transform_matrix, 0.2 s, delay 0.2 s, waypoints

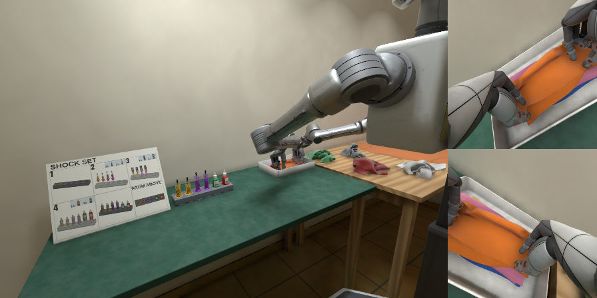R 697 -205 32, -16 9 -98, 99 1 -16, 8, tips 16 33 134, 17 68 136, 7 47 80, -11 43 71. L 668 -33 31, -21 -9 -97, -98 0 21, 8, tips 16 -33 135, 17 -67 135, 7 -48 80, -11 -43 71. Base. Camera -243 777 482, 88 -41 -25, -44 -90 -6
right matrix: 0.009 0.988 -0.156 0.697 0.996 0.005 0.090 -0.205 0.089 -0.156 -0.984 0.032; gripper: 0.008; thumb: 0.016 0.033 0.134; index: 0.017 0.068 0.136; middle: 0.007 0.047 0.080; ring: -0.011 0.043 0.071
left matrix: 0.020 -0.978 -0.208 0.668 -0.996 -0.001 -0.090 -0.033 0.088 0.209 -0.974 0.031; gripper: 0.008; thumb: 0.016 -0.033 0.135; index: 0.017 -0.067 0.135; middle: 0.007 -0.048 0.080; ring: -0.011 -0.043 0.071
base: 0.000 0.000 0.000

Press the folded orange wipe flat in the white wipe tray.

right matrix: 0.012 0.990 -0.143 0.701 0.996 0.001 0.092 -0.208 0.091 -0.144 -0.985 0.031; index: 0.016 0.068 0.136; middle: 0.007 0.047 0.079; ring: -0.011 0.044 0.071
left matrix: 0.023 -0.976 -0.218 0.664 -0.996 -0.004 -0.085 -0.037 0.082 0.219 -0.972 0.031; gripper: 0.010; thumb: 0.016 -0.034 0.135; index: 0.016 -0.072 0.136; middle: 0.007 -0.047 0.080; ring: -0.011 -0.043 0.070
